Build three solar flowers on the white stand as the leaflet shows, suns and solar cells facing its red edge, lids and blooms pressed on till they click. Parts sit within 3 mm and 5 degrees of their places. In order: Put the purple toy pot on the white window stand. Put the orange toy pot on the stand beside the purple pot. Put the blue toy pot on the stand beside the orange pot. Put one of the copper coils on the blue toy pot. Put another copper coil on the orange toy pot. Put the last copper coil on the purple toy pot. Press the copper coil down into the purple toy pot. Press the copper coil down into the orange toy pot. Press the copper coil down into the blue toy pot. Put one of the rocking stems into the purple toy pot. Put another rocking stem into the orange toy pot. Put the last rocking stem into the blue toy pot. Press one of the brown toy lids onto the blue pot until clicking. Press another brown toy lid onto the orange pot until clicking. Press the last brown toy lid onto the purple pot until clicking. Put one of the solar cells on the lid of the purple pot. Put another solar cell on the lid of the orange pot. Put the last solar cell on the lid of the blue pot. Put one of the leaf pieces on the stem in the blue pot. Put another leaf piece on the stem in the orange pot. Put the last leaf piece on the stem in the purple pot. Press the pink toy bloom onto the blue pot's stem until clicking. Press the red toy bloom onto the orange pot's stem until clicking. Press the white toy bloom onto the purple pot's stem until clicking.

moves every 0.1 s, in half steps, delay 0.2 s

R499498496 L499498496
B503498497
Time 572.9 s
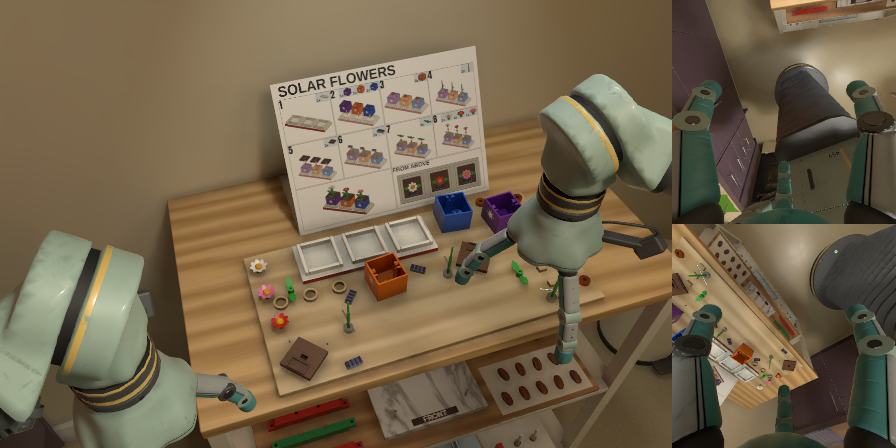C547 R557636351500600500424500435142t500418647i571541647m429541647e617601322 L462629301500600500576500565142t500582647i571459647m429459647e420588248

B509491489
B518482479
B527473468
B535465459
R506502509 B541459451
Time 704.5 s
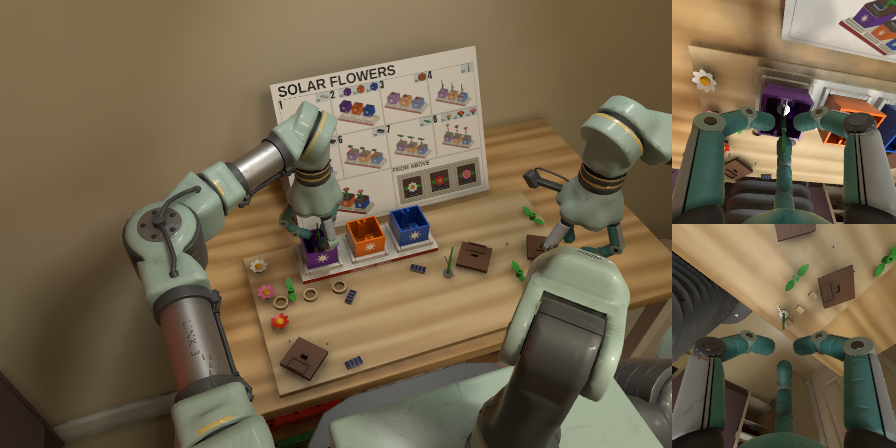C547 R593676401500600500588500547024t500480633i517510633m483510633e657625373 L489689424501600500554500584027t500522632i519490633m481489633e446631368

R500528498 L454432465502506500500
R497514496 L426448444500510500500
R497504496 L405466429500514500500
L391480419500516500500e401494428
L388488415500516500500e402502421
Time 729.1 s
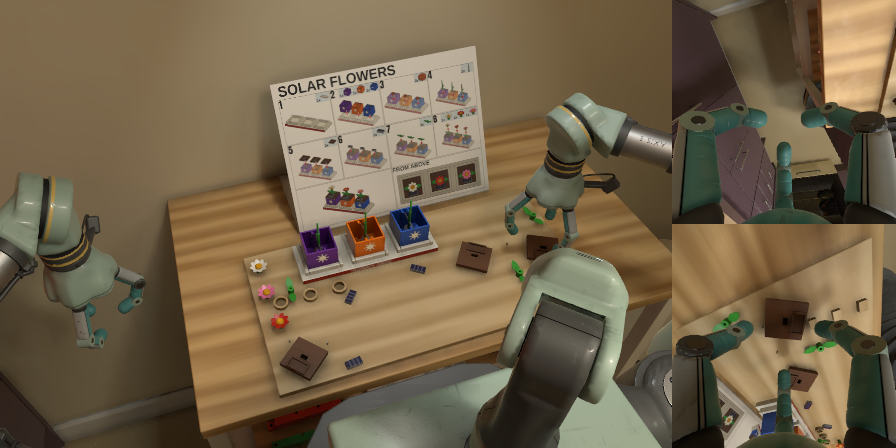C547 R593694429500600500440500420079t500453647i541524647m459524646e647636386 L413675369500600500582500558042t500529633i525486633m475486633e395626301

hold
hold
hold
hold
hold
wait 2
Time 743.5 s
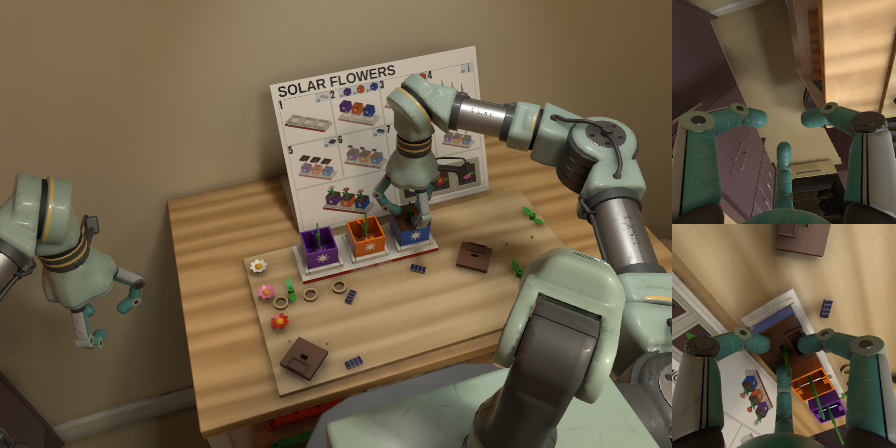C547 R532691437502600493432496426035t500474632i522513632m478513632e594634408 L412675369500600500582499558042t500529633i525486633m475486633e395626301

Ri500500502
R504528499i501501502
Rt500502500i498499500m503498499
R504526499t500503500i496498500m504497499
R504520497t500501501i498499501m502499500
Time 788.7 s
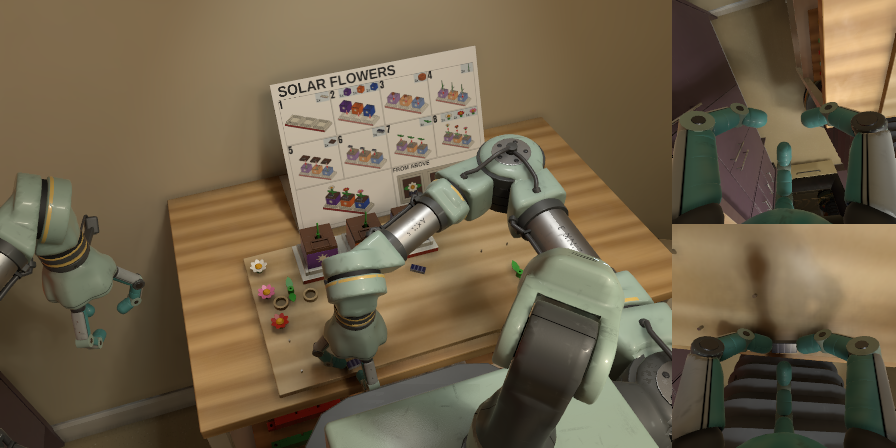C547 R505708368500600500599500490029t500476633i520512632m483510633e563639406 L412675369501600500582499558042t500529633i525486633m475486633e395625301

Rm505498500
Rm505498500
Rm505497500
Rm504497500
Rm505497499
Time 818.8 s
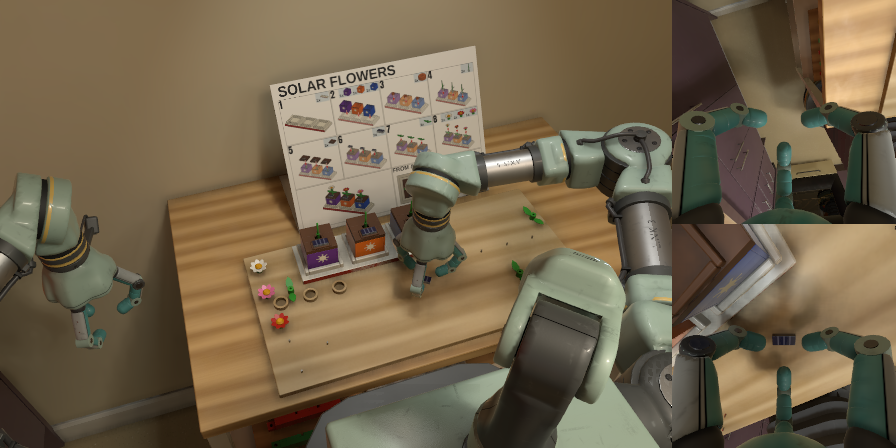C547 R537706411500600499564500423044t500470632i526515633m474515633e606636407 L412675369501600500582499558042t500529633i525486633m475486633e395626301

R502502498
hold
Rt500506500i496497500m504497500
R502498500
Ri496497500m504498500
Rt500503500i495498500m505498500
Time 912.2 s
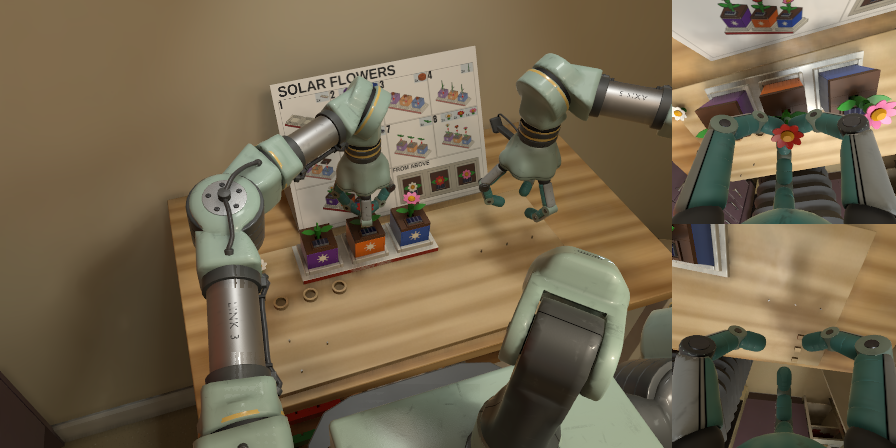C547 R576675427500600500600500496044t500470632i526515633m474515632e636615389 L510684430502600502583498556005t500514631i508496631m492496631e465627373

L497508496
L497508496t500490493i491507493m508509493
L497510496
hold
hold
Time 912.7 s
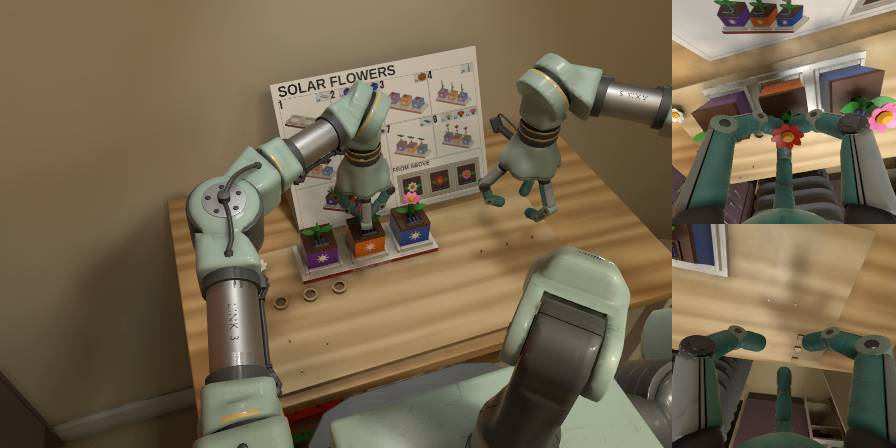C547 R576674426500600500600500496044t500470632i526515633m474515632e636615389 L510685430502600502583497556005t500514631i508496631m493496631e465628373

hold
L500504498
L500500498
L499498496
L497496496t500493496i493506495m506506495
Lt500498499i497502499m502502499
Lt500501500i501500500m499500500
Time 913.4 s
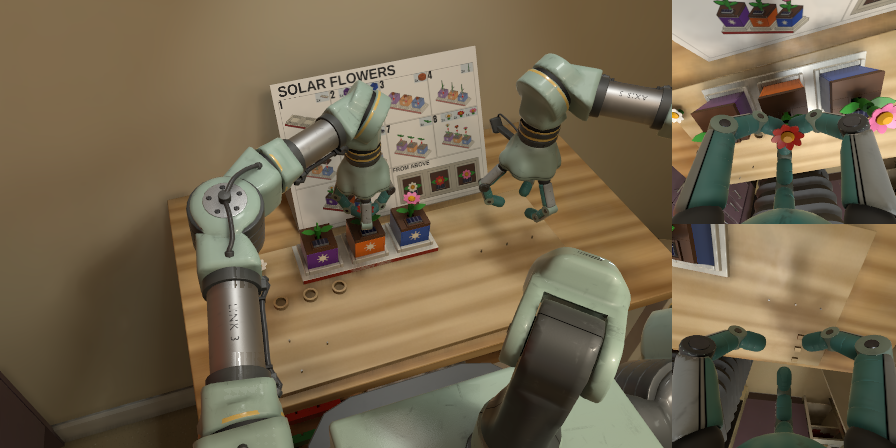C547 R576675427500600500600500496044t500470632i526515633m474515632e636616389 L510685430502600502583497556005t500514631i508496631m492496631e465628373

Lt500502500i502499500m499499500
Lt500503499i503498499m498499499
Lt500504500i503498500m497498500
Lt500513501i514492500m485491500
Lt500514502i515491501m484490501
Lt500508502i513492501m487492501
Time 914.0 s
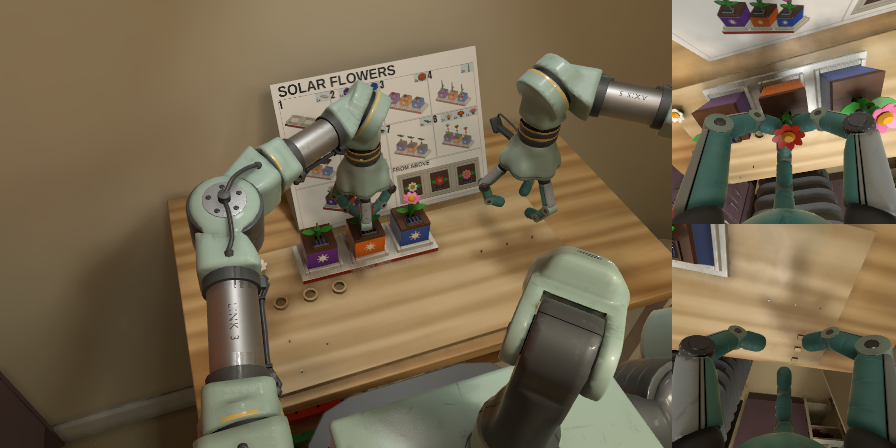C547 R576675427500600500600500496044t500470632i526515633m474515632e636615389 L510685430502600502583498556018t500522632i513493631m487493631e465628373

Lt500502500
hold
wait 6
L502498498
L502498500
L504498499
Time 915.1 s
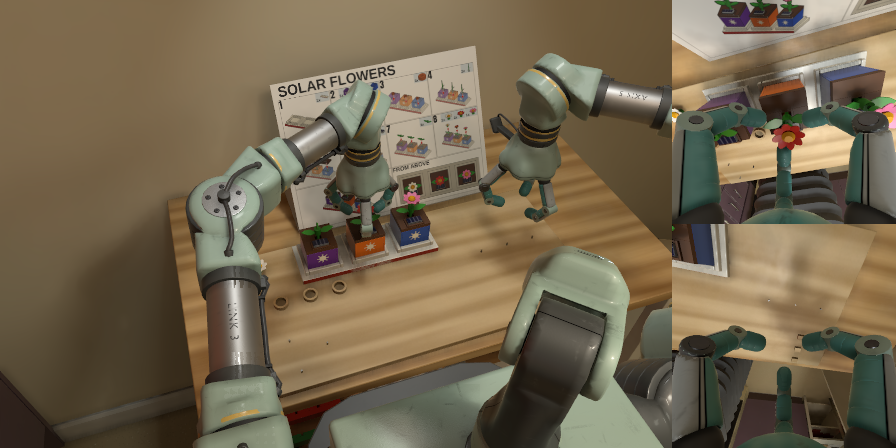C547 R576675427500600500600500496044t500470632i526515633m474515632e636615389 L510685430502600502583497556043t500530632i526485632m474485632e465628373

L502496500
hold
L500496498
hold
hold
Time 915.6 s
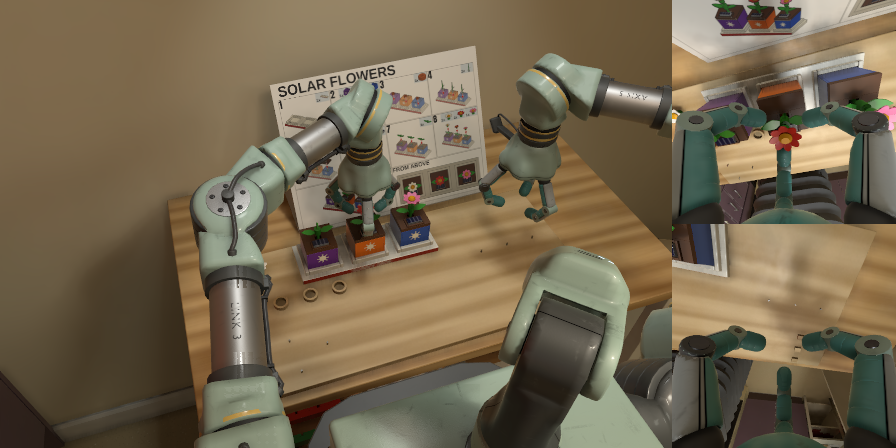C547 R576675427500600500600500496044t500470632i526515633m474515632e636615389 L511685431502600502583498556043t500530632i526485632m474485632e466628374

hold
L499498496
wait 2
L499488496
L497474496
L487454494
L472442491t500499500i499500500m501500500
L444446483
L419462475
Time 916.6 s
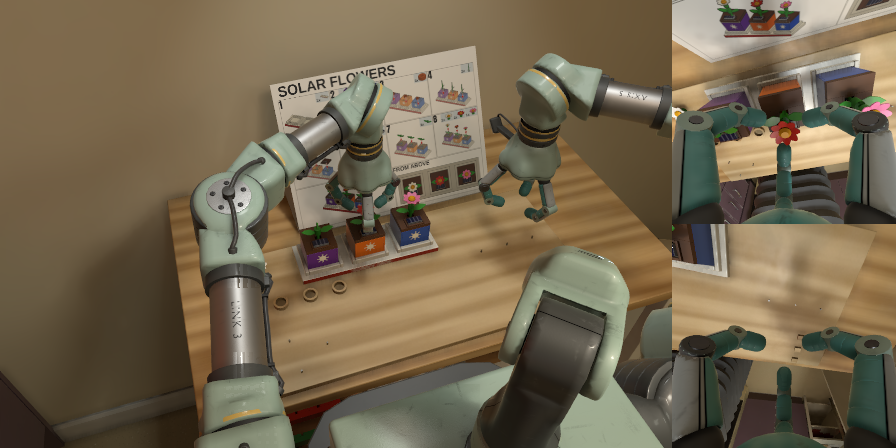C547 R576675427500600500600500496044t500470632i526515633m474515632e636615389 L510681431502600502583497556043t500530632i526485632m474485632e465624373

L396488471498498502500
L385510469
L381528467
L383538467498500500500e411534468
L387546468e417536465
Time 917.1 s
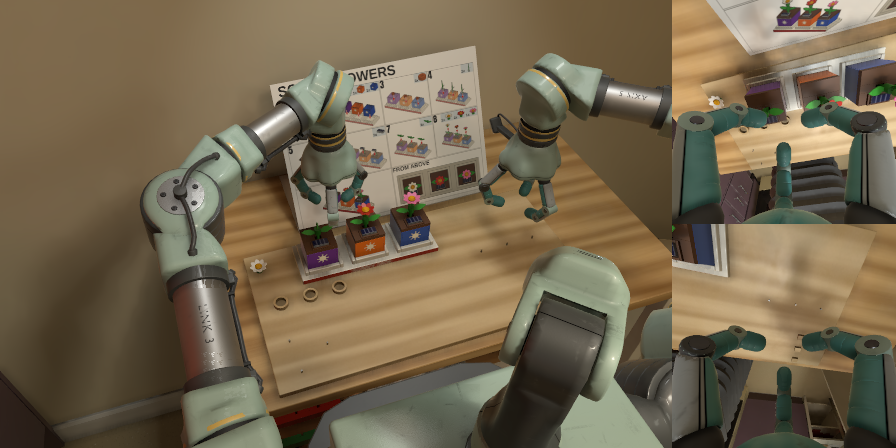C547 R576674427500600500600500496044t500470632i526515633m474515632e636615389 L493676427501600502582498557042t500529632i525485632m475485632e452621368

L391554470e425540466
L400564474498500502500e438540468
L415568476e449548474
L438560482e464540480
L461546486
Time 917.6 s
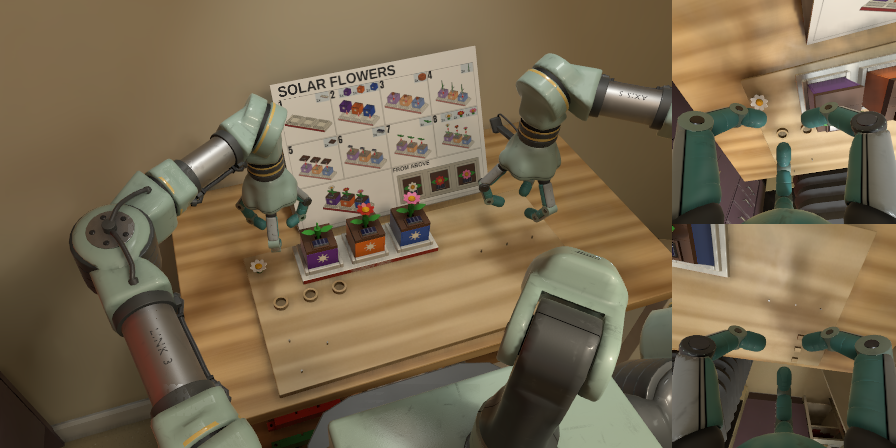C547 R576675427500600500600500496044t500470632i526515633m474515632e637616389 L467688421500600501582499557042t500529632i525485632m475485632e430630358

L481524493
L493510495
hold
hold
hold
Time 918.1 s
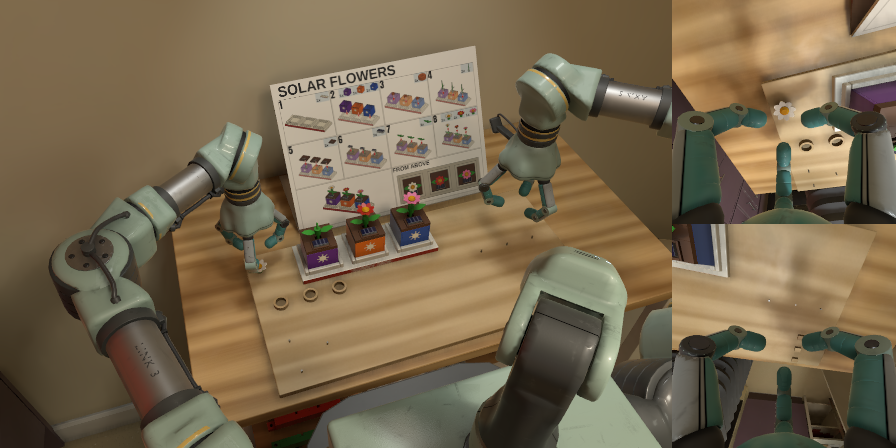C547 R576675427500600500600500496044t500470632i526515633m474515632e637616389 L460696419500600500582500557042t500529632i525485632m475485632e427633356

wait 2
L500514498
L500532498
L499552496
L500558498
L499550496500502498500
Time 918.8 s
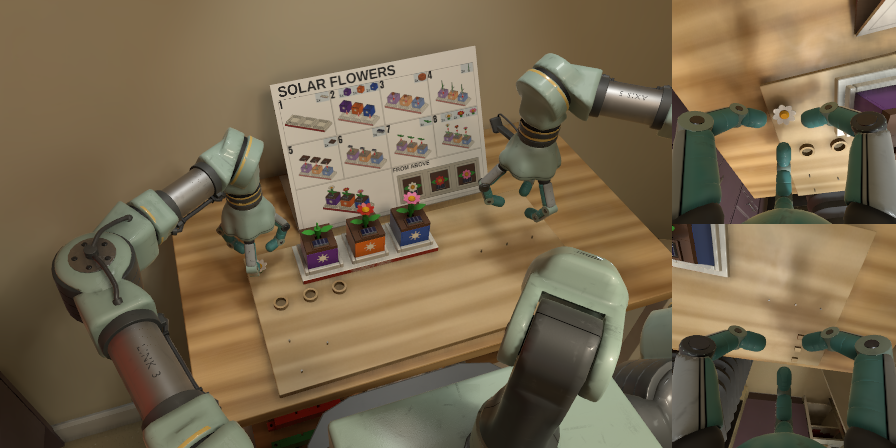C547 R576674427500600500600500496044t500470632i526515633m474515632e637616389 L460699419500600500582500557042t500529632i525485632m475485632e427635357

L500532498
L499514496
hold
hold
Lt500496500i497502500m503502500
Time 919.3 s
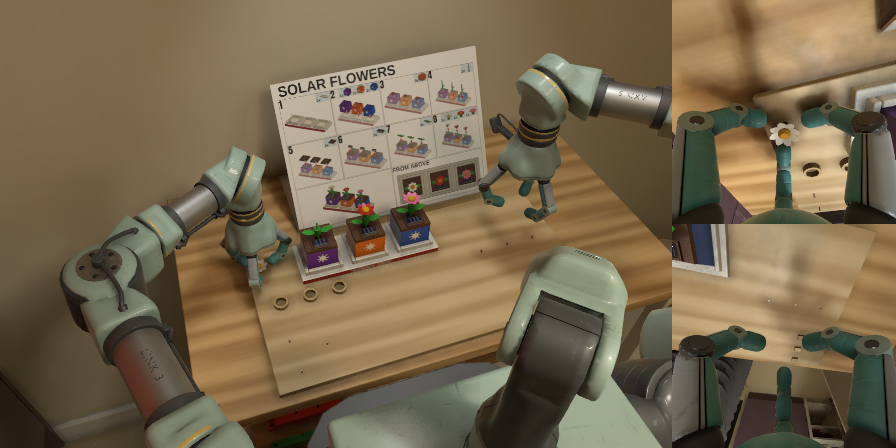C547 R576675427500600500600500496044t500470632i526515633m474515632e637616389 L460708419501600500583500556042t500529632i525485632m475485632e427641357

Lt500495500i496502500
L500498498i496502500m504502500
Lt500497500i496502500m504502500
Lt500497500i496502500m504502500
Li496502500m503502500
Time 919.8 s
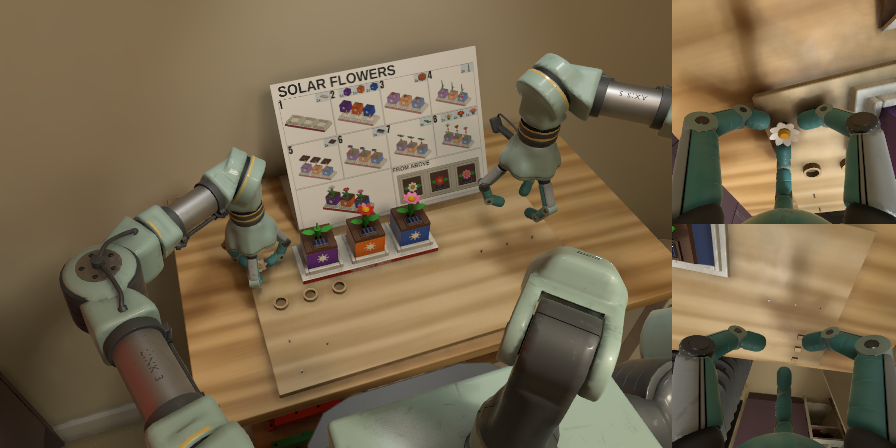C547 R576675427500600500600500496044t500470632i526515633m474515632e637616389 L460708419501600500583500556032t500524632i521488632m479487632e427641357

Lt500497500i496502500m503503500
Lt500497500i496502500m503503500
Lt500497500i496503500m504502500
Lt500496500i496503500m504502500
Lt500496500i496503500m504502500
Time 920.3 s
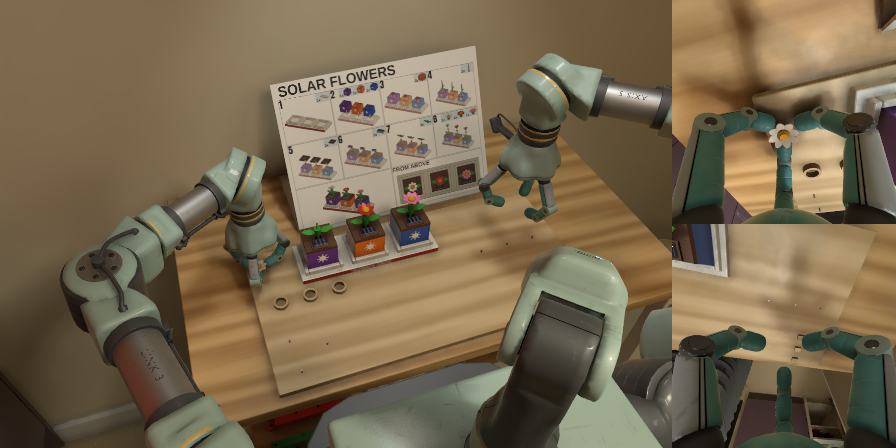C547 R576675427500600500600500496044t500470632i526515633m474515632e637616389 L461708419501600500583500556023t500520632i516490632m483491632e427641357

Lt500496500i496502500m504502500
Lt500496500i496502500m504502500
Lt500496500i496502500m504502500
Lt500496500i496502500m504502500
Lt500500499i499501499m501501499
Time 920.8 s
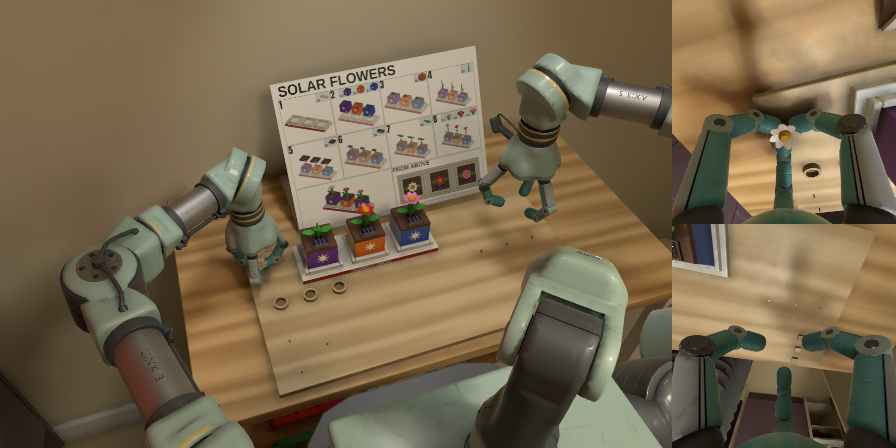C547 R576675427500600500600500496044t500470632i526515633m474515632e637616389 L461708419501600500583500556010t500514633i510494633m489493633e427641357

Lt500498498i496502497m503502497
Lt500496496i494504494m506504494
Li493504495
hold
Lm505503497
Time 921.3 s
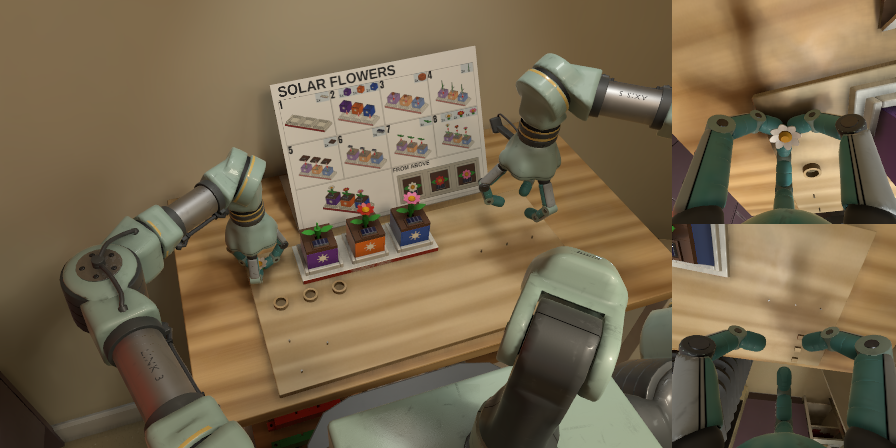C547 R576675427500600500600500496044t500470632i526515633m474515632e637616389 L461708419501600500583500556007t500513632i509495632m490494631e427641357

Li495503496
hold
hold
L500486498t500494496i491505493m509505494
L502470498t500492495i489506492m511506492
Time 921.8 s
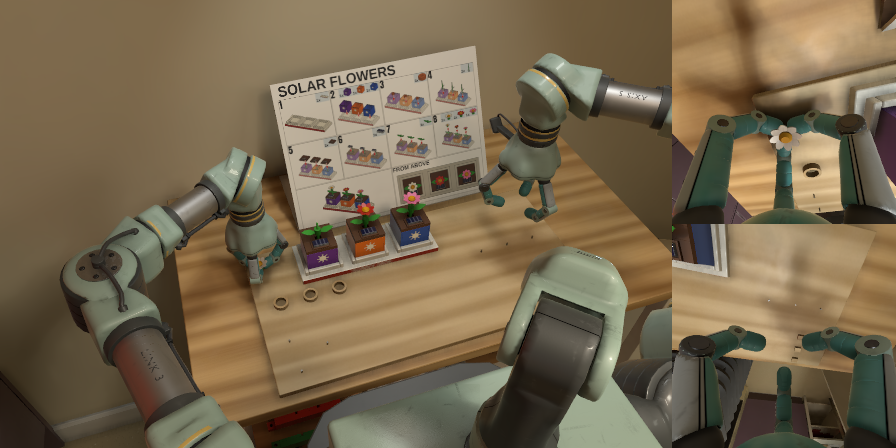C547 R576675427500600500600500496044t500470632i526515633m474515632e637616389 L461708419501600500583500556007t500513631i509495631m490494631e427641357

L510444500
L522422500500502500500
L541406505m510507493
L558402508500504500500
L575406512500506500500
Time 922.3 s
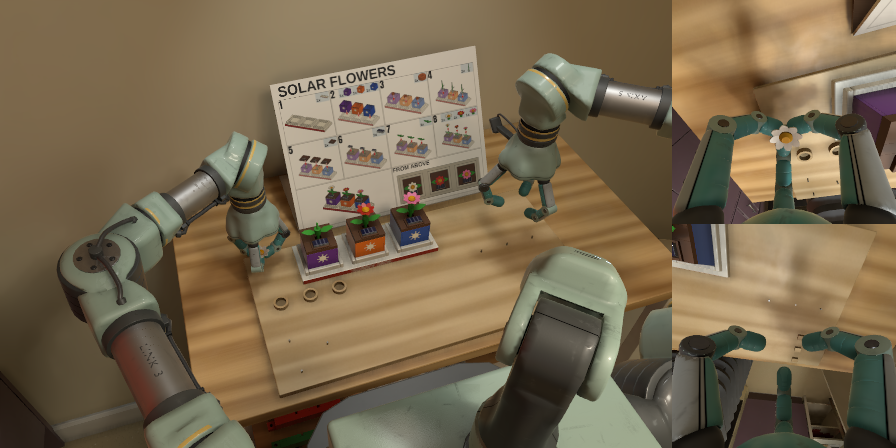C547 R576674427500600500600500496044t500470632i526515633m474515632e637616389 L464697420501600500583500555006t500513631i508495631m491494631e429634358

L586414514500508500500
L590426515500508500500
L589440513500506500500
L573458512500506500500
L552474507
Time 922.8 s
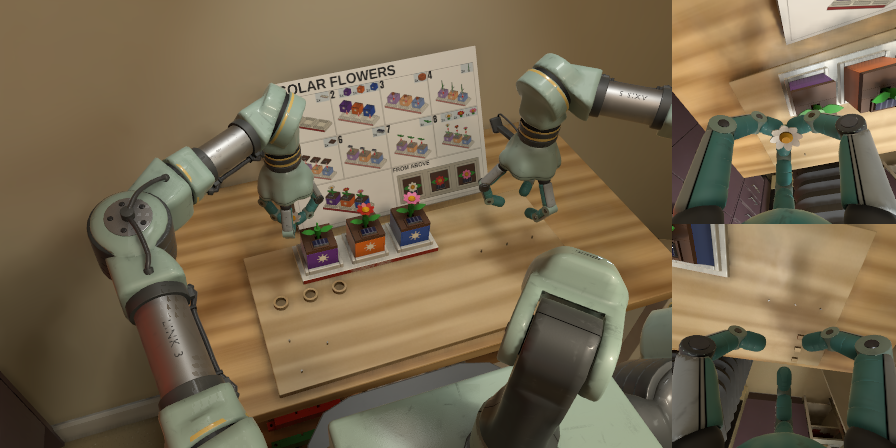C547 R576675427500600500600500496044t500470632i526515633m474515632e637616389 L480680423500600500586500552005t500513631i508495631m491495631e439624363

L527488504
L510494498
hold
Lt500492495i491507492
hold
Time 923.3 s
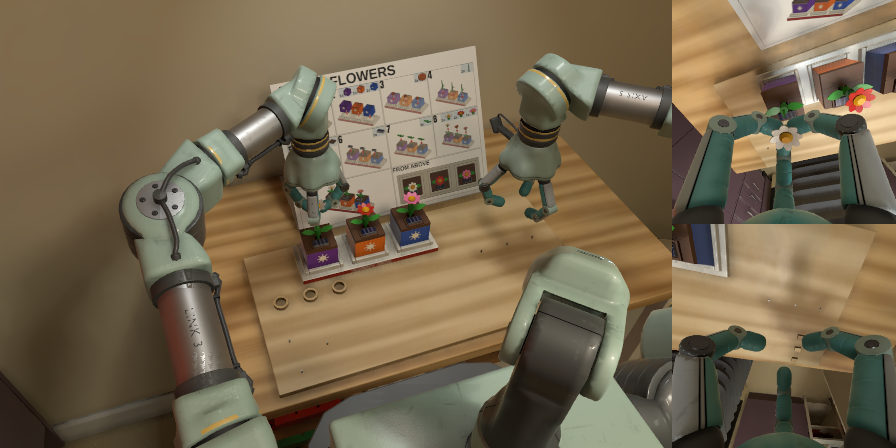C547 R576675427500600500600500496044t500470632i526515633m474515632e636616389 L489676424500600500587500550005t500513631i508495631m491495631e448620366

hold
hold
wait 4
L499502496502498500500
L499508496502494500500
L497514496504490499500
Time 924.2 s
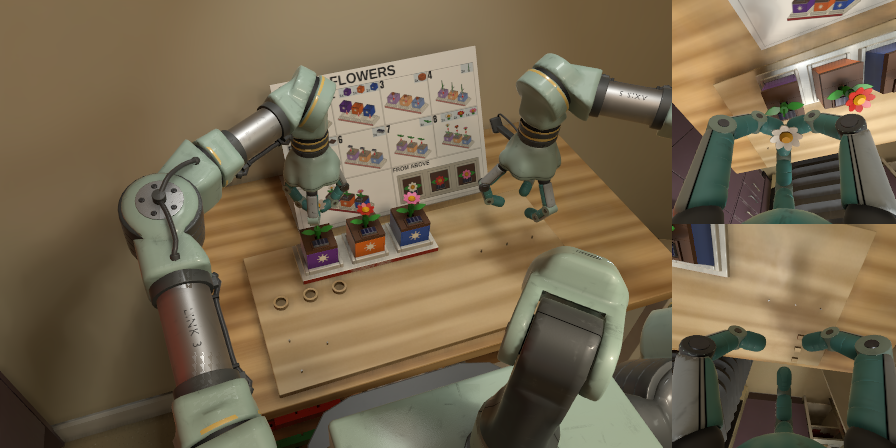C547 R576675427500600500600500496044t500470632i526515633m474515632e637616389 L489676424500600500587500550005t500513631i508496631m491495631e448620366

L497518494506486499500
L497520494506484499500
L497518494506486499500i491507493m509508492e490528504
L497514496
L497510496502496500500
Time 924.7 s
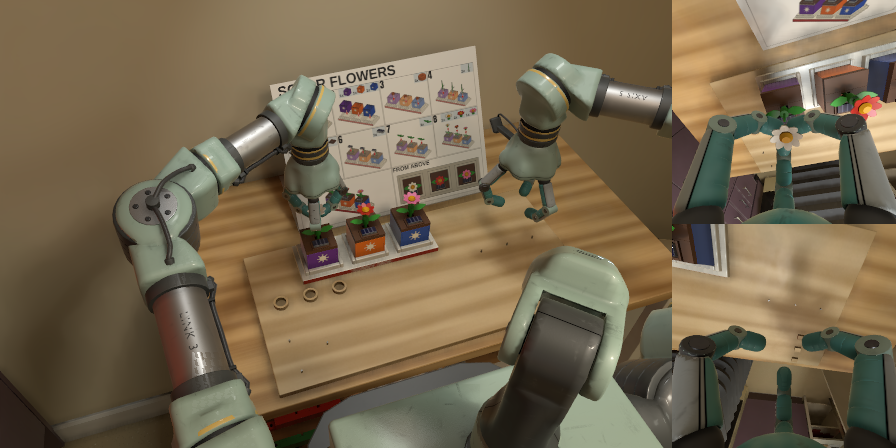C547 R576675427500600500600500496044t500470632i526515633m474515632e637616389 L489679424501600503583498556005t500513631i508496631m491495631e446623366

L499506496
L499506496
L499506496
hold
L498504498
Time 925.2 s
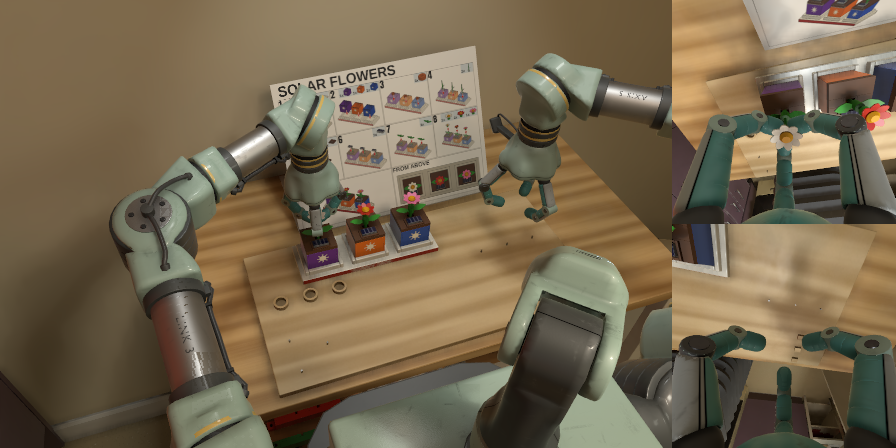C547 R576675427500600500600500496044t500470632i526515633m474515632e637616389 L489682424501600504580497559006t500513631i508496631m491495631e444626366

hold
hold
L499498496
hold
hold
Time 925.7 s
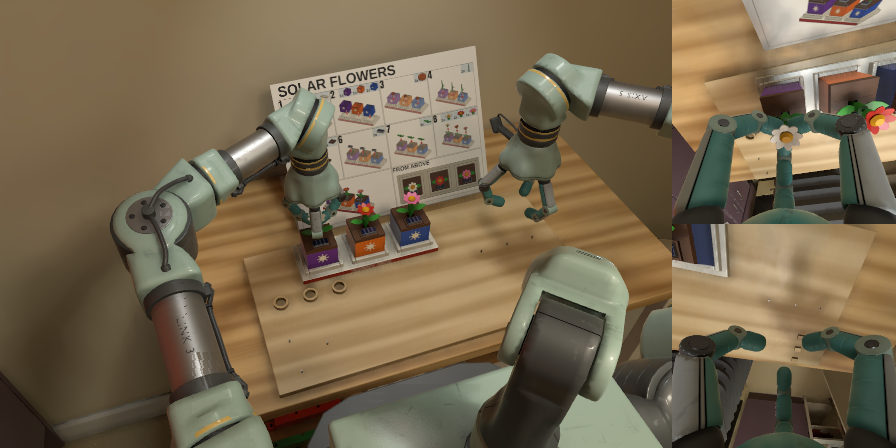C547 R576675427500600500600500496044t500470632i526515633m474515632e637616389 L489683424501600504580497559006t500513631i508496631m491495631e444627366

hold
L499500496
L499502496
L499506496
L498506498
L498508498500502500500
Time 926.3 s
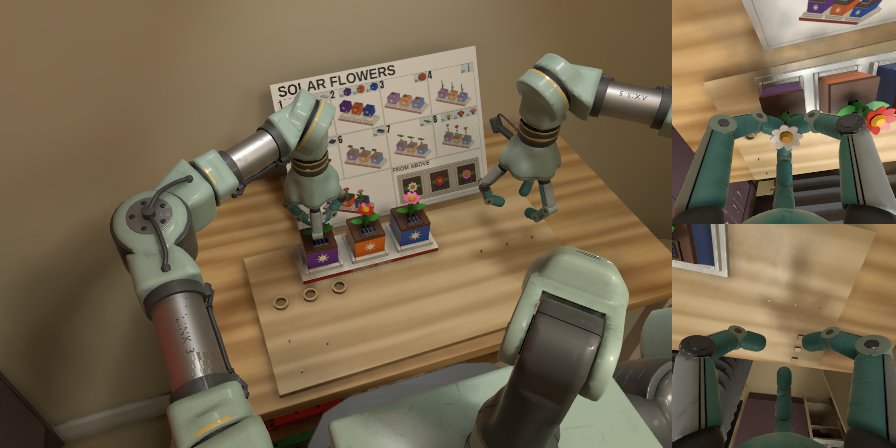C547 R576675427500600500600500496044t500470632i526515633m474515632e637616389 L489684424501600504580497559006t500513631i508496631m491495631e444627366

L497508496
L499508496
L499510496
hold
hold
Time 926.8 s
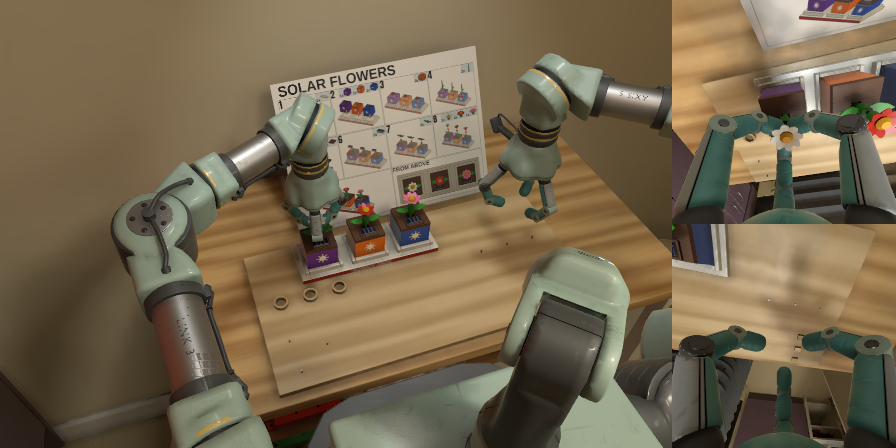C547 R576674426500600500600500496044t500470632i526515633m474515632e636616389 L489685424501600504581497559005t500513631i508496631m491495630e444628366

Li492506494m508507494
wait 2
L497500496
L497496496t500493496i494505496m506505496
Lt500498499i498502499m502502499
Lt500501500i501500500m500500499
Lt500502500i501499500m499499500
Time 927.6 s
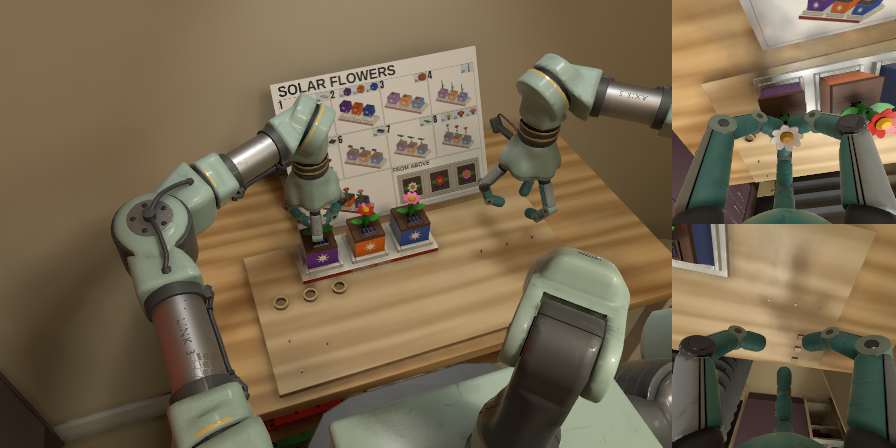C547 R576675427500600500600500496044t500470632i526515633m474515632e636616389 L489685424501600504581497559006t500513631i508496631m491495631e444628366

Lt500503499i502498499m498499499
Lt500504500i503498500m497498500
Lt500513501i514492501m487492501
Lt500514502i515491502m485491502
Lt500510502m488493502
Lt500504501
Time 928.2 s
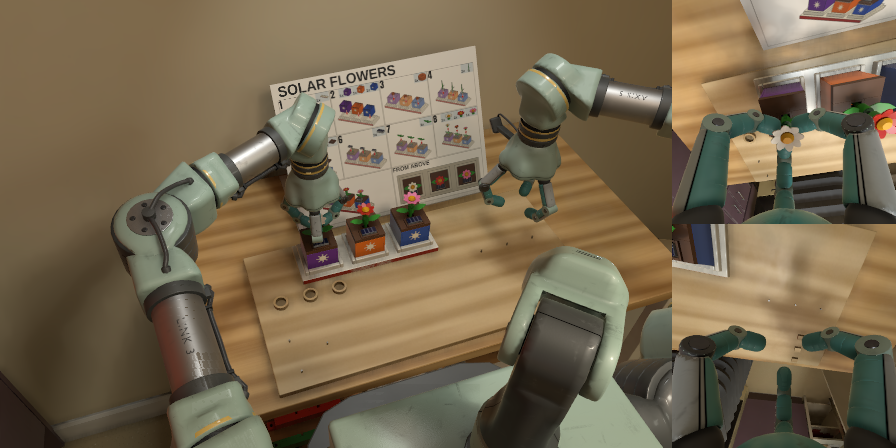C547 R576675427500600500600500496044t500470632i526515633m474515632e637616389 L489685424501600504581497559025t500523632i517491631m483491631e444628366

Lt500501500
Lt500500499
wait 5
L500496498
L502496498
hold
L502498498
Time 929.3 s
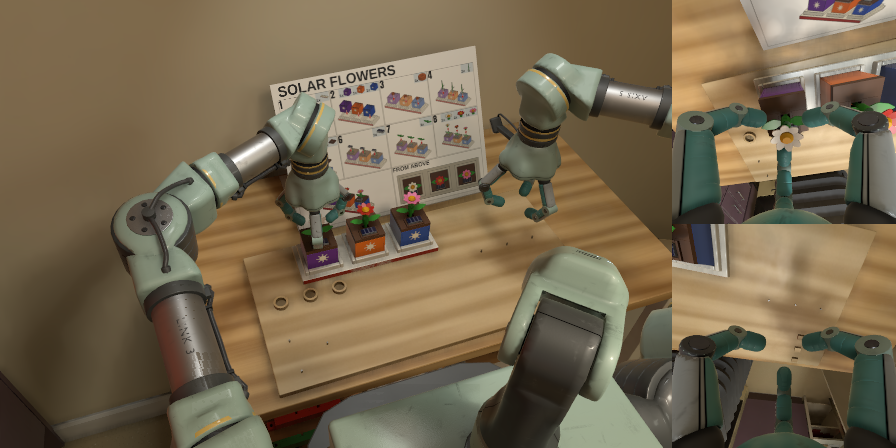C547 R576675427500600500600500496044t500470632i526515633m474515632e637616389 L489685424501600504581497559043t500530632i526485633m474486632e444628366

hold
hold
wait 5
L499488496
L499476496
L498456488
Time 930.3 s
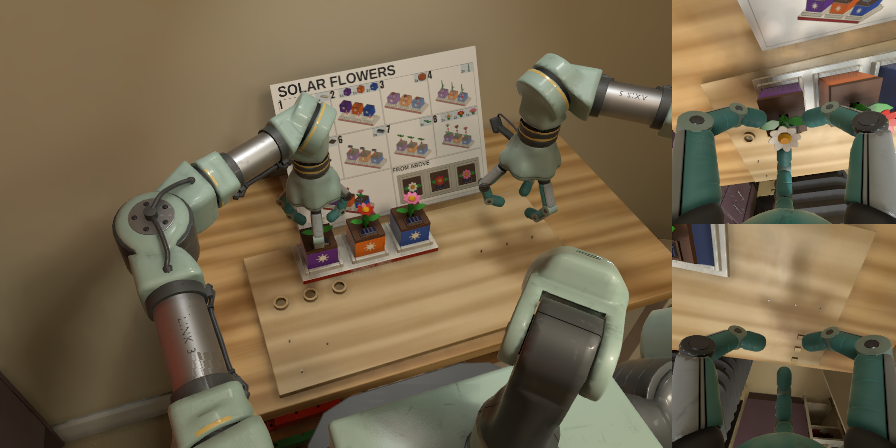C547 R576675427500600500600500496044t500470632i526515633m474515632e637616389 L489685424501600504581497559043t500530632i526485633m474486632e444628366

L496442474t500503501i503498502m497498502
L491438449t500506507i511494512m489494512
L487442425498500500500t500518514i513492512m487492512
L482452404i513493510m488492510
L480460392496500501500
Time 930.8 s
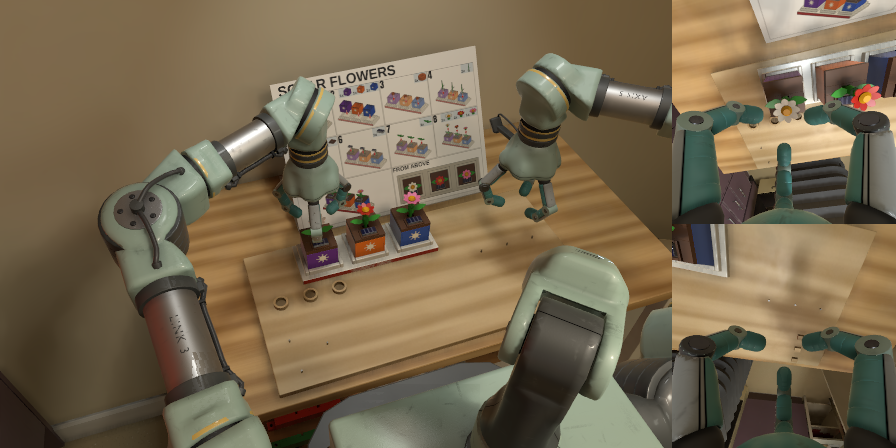C547 R576675427500600500600500496044t500470632i526515633m474515632e637616389 L488674418501600504581497559062t500537640i535480642m465480642e440620362

L479468386i503498502m497498502
L481474386494500499500
L481478388
L482482395
L486486415496500501500
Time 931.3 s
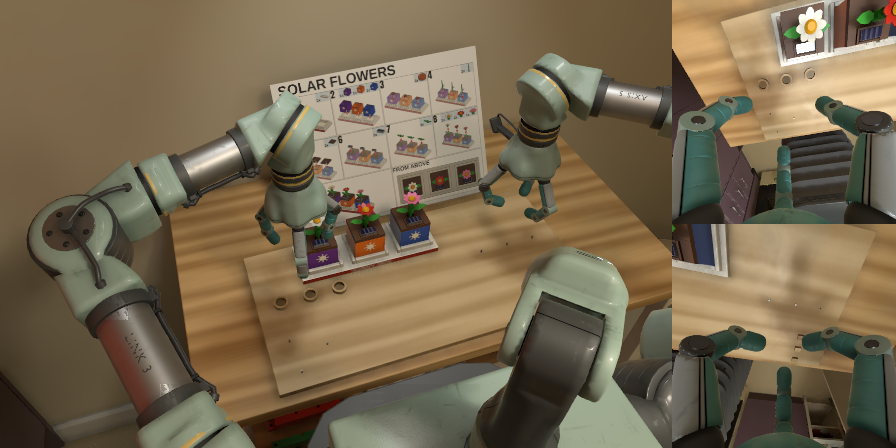C547 R576674427500600500600500496044t500470632i526515633m474515632e637616389 L484668394500600502581498559080t500548647i542476646m459476646e427616352

L490490439
L494494465
hold
hold
hold
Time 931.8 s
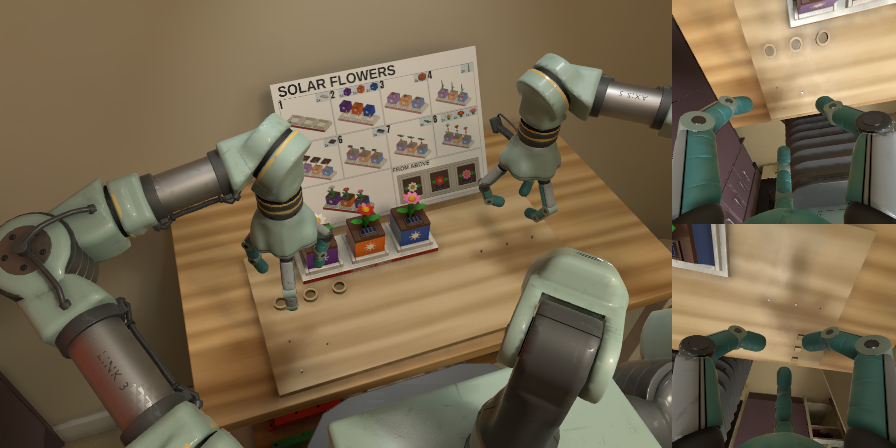C547 R576674426500600500600500496044t500470632i526515633m474515632e637616389 L481666382500600501581500559080t500548647i542476646m459476646e421615346

hold
hold
hold
hold
hold
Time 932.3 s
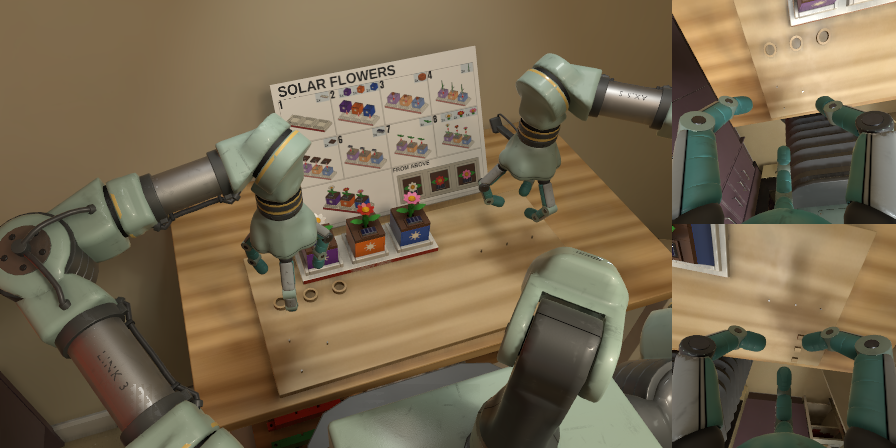C547 R576675427500600500600500496044t500470632i526515633m474515632e636616389 L481666382500600500581500559080t500548647i542476646m459476646e421615346

hold
hold
hold
hold
hold
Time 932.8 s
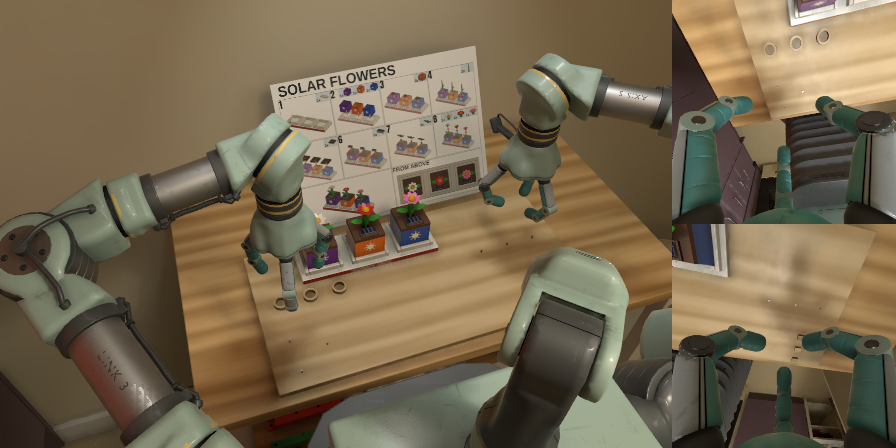C547 R576675427500600500600500496044t500470632i526515633m474515632e636616389 L481666382500600500581500559080t500548647i542476646m459476646e421615346

done
